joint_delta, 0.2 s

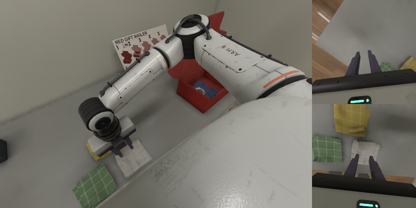R joints 92 18 -110 112 84 -76 91, 348 -53 94, 0 -7 -100, 6 -100 7, 36. L joints 84 83 -94 130 79 -80 -79, 347 341 143, 9 1 -100, 80 -60 7, 28. Torso joints 402. Base. Head -36 50. Camera 132 -45 587, 52 -38 -77, -59 -81 0

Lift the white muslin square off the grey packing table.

R478454496471484502524500 B500500500
